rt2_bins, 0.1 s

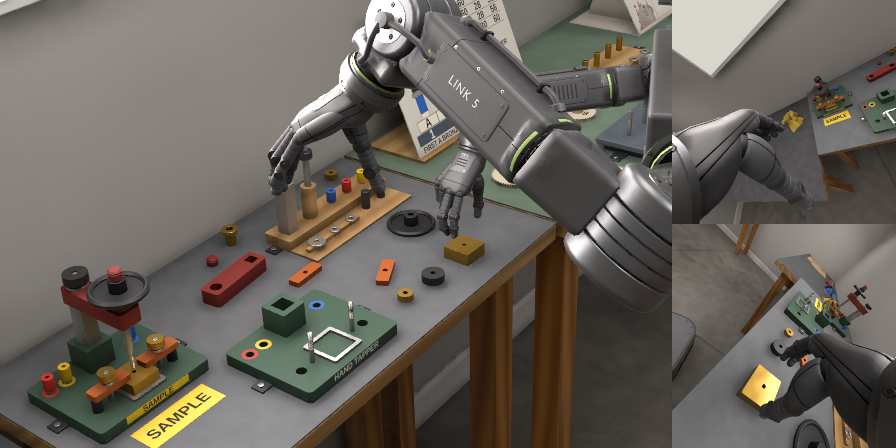R 410 -316 67, 0 0 -100, 44 90 0, 62, tips 13 2 105, 20 77 105, 5 77 105, -8 34 56, -18 33 50. L 441 310 472, 0 0 -100, -100 0 0, 81, tips 13 10 103, 18 -89 104, 3 -90 105, -11 -90 102, -24 -88 86. Base. Camera 135 1287 1010, 26 -83 -50, -96 -26 -7

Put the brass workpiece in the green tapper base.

0 129 128 127 128 128 128 58 128 128 128 128 128 128 128 128 128 128 128 128 128 128 128 128 128 128 128 128 128 0 128 128 128 128 128 128 128 128 128 128 128 128 128 128 128 128 128 128
